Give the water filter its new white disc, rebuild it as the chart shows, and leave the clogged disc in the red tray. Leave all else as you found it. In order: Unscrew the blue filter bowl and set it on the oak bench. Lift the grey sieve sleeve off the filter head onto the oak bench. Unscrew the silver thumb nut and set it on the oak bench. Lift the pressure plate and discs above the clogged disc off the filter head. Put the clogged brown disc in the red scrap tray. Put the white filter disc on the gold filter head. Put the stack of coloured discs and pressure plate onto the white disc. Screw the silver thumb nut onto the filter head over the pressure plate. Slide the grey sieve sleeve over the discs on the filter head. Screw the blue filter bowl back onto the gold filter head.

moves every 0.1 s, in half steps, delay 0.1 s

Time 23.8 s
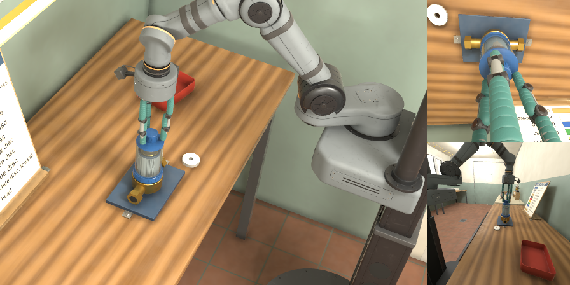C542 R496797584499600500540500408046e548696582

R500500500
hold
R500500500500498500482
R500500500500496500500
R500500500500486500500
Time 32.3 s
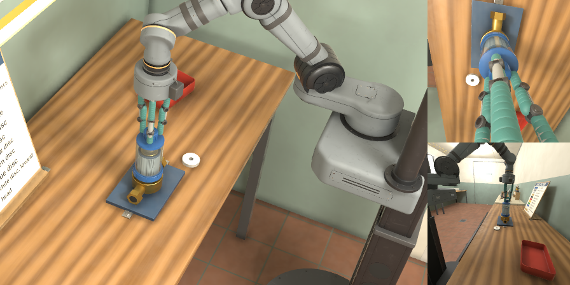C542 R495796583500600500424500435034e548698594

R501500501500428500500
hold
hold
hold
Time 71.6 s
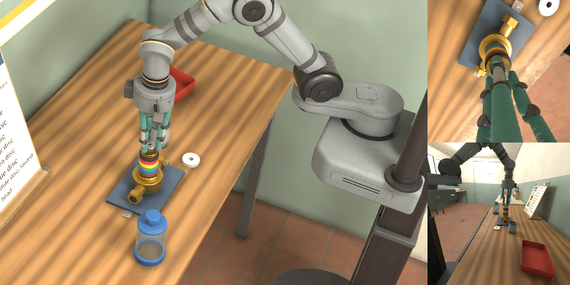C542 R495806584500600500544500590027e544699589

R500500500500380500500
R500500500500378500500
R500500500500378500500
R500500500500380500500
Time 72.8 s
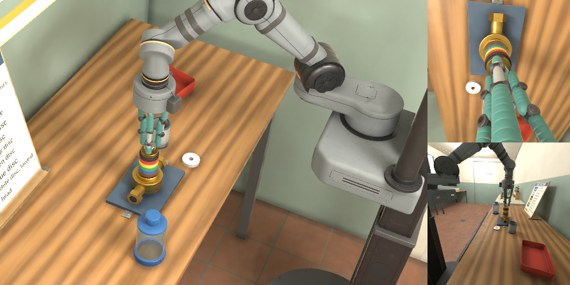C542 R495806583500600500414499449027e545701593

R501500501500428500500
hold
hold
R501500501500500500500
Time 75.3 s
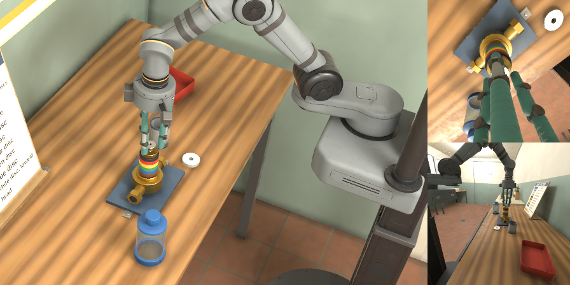C542 R495806584500600500552501586039e544699589

R500500500501614499500
R500500500501612499500
R500500500500612500500
R500500500500614500500
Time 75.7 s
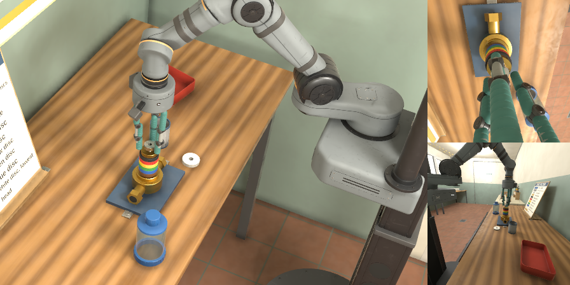C542 R495806584500600499600500508039e544699587

R500500500500614500500
R500500500501614501500
R500500500503606500500
R500500500501566499500
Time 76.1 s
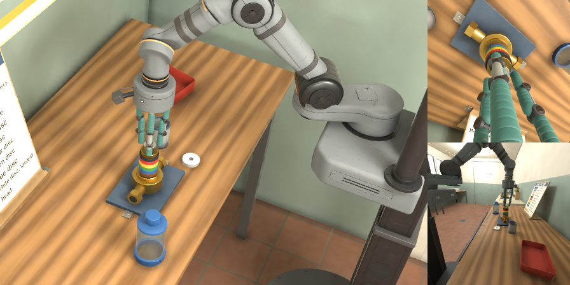C542 R495806584500600500579500438039e544699585

R500500500500524500500
hold
hold
R500500500500494500483
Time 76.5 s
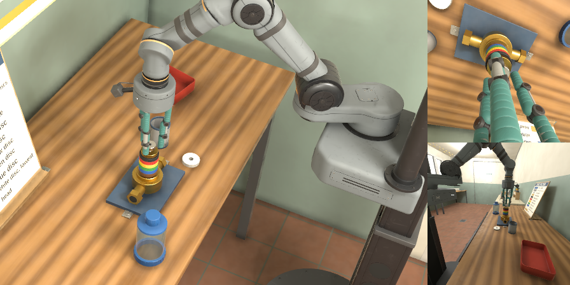C542 R495806584500600500565500424040e544699585

R500500500500486500500
R500500500500452500500
R500500500500414500500
R500500500500394500500
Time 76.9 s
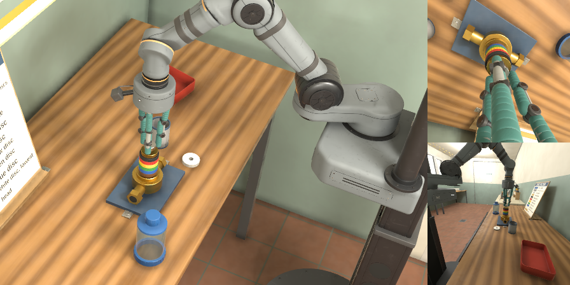C542 R495806583500600500587500451028e544699585

R501500501500388500500
R500500503500386500494
R500500503500386500500
R500500503500386500500
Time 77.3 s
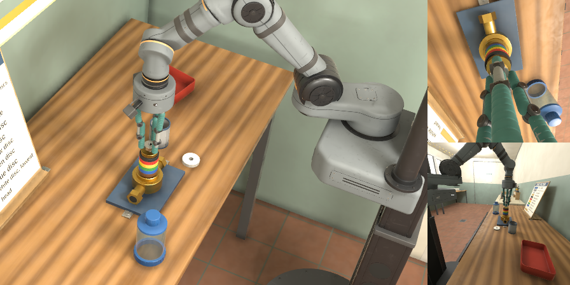C542 R495806583500600500597500522027e544699587

R499500501500388500500
R499500501500386500500
R499500501500388500500
R499500501500386500500
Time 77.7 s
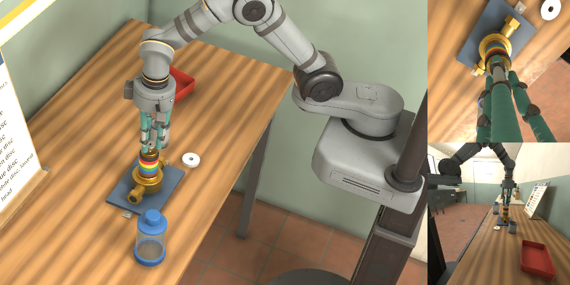C542 R496806583500600500549500587027e544699589

R499500501500384500500
R499500501500388500500
R499500501500388500500
R499500501500388500500
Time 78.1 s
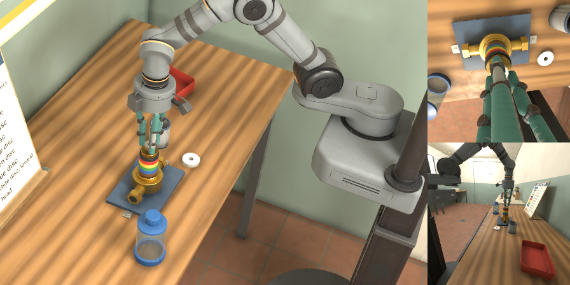C542 R495806583500600500456500590027e544700591

R499498501500386500500
R499498501500386500500
R500498500500386500500
R500496500500386500500
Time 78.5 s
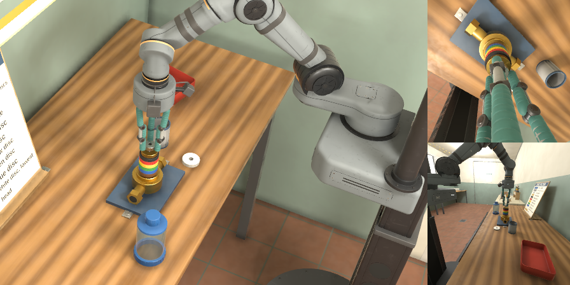C542 R495806584500600500407500537027e545700592

R500496500500386500500
R500496500500388500500
R500494500500388500500
R500494500500386500500
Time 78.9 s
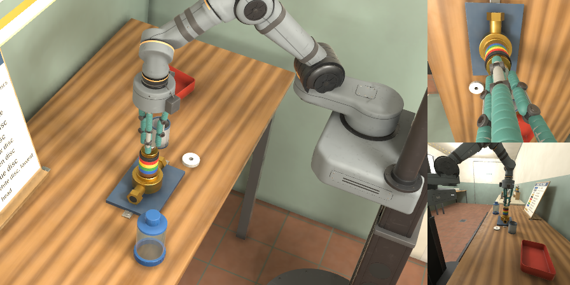C542 R495806584500600500416500446027e545701593

R500494500500392500500
R501496501499434501500
R501500499500476500500
hold
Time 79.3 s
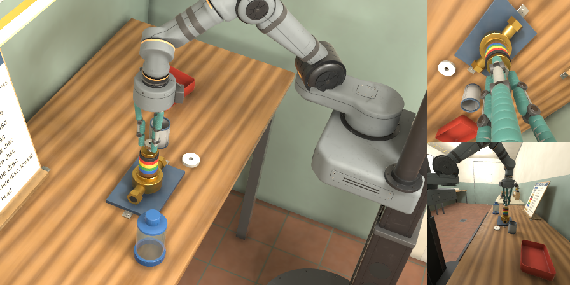C542 R495805584499600500453499412027e545701594

hold
R500490500
R504478498500502500500
R519470485500516500500
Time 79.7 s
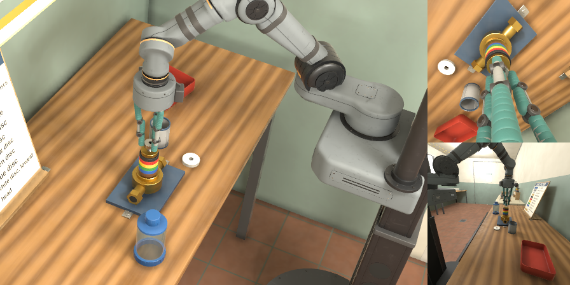C542 R495804583500600500453500412027e545701594

R538472464500530500500
R557492443500536500500
R570520431500538500500
R569548433500538497500
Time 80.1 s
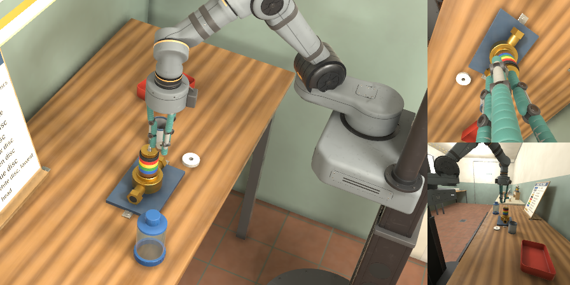C542 R505800575499600500435499424027e552696591

R559564443500536497500
R550582454499536499500
R539594463497538500500
R526600475499538499500
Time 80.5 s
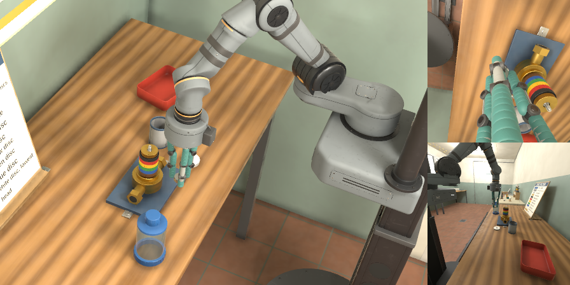C542 R517816563500600500417500444027e553697581

R516602485500538500500
R508592491499536501500
R504576496499534501500
R500550500499522501500
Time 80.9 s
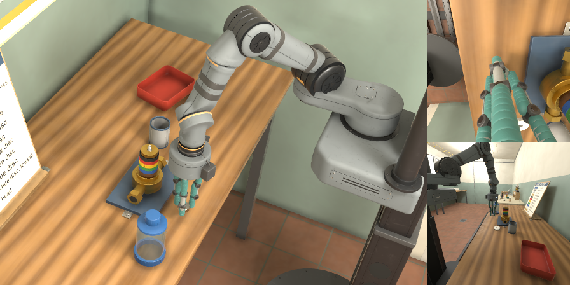C542 R520839559500600500404500472027e543712572

R499530501
hold
R500502500500500500500
hold
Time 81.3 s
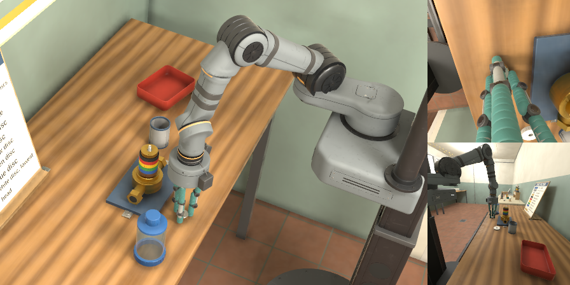C542 R520843560500600499403500476027e541715571

hold
R500500500500500500514
hold
hold
hold
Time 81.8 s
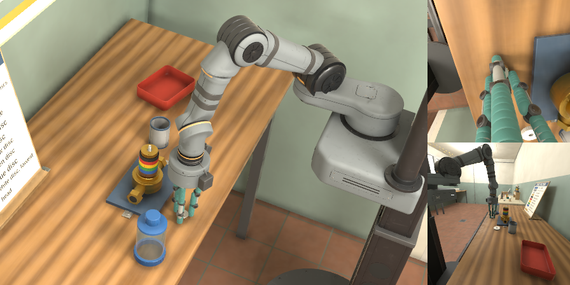C542 R520843559500600500403500476033e541715571

hold
hold
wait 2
R500484500500516500526
R500464500500532500500
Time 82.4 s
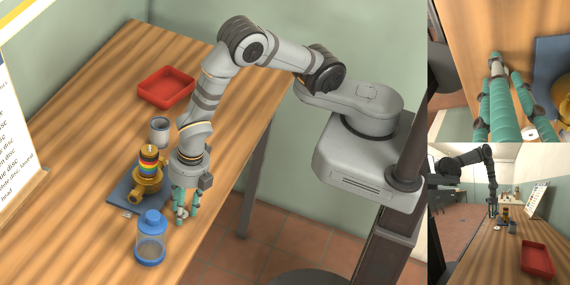C542 R520843560500600500403500476042e541715571

R499436501500536500500
R496414504500536500500
R489402512501538499500
R481400518501538499500
